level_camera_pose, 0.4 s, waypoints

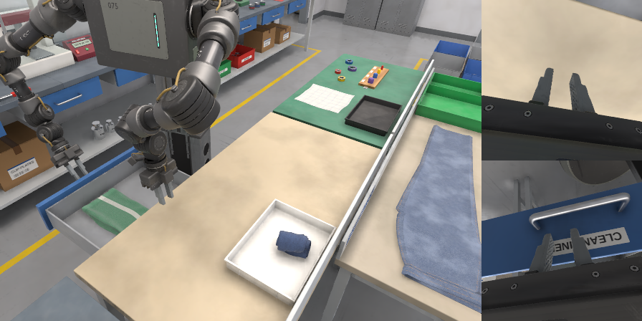R -638 903 1043, 53 77 -35, 55 0 83, 28. L -217 742 758, 13 99 -8, 55 0 84, 27. Base. Camera 1692, 2 61 79, 100 -3 0
R341726511553577465555500583028 L446685440513599492555500584027 B500500500

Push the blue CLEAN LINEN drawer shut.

R344727508
